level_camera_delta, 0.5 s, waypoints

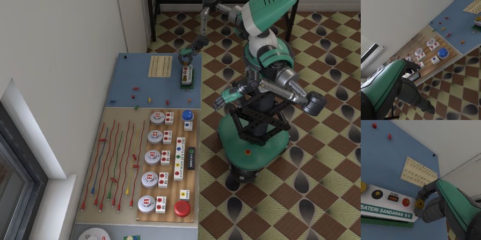R -19 1496 1721, -1 100 0, -95 0 32, 18, tips 15 30 124, 24 62 125, 7 64 125, -10 43 56, -22 42 51. L 191 1319 1191, 0 100 0, 100 0 -5, 96, tips 15 12 123, 21 -106 124, 4 -106 125, -13 -107 122, -28 -104 102. Base. Camera 1563, -3 77 64, 100 4 0

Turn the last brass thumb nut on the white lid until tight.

R502500504501405500508t500495500i500505500m500505500r500499500l500500500 L500500501 B500500500
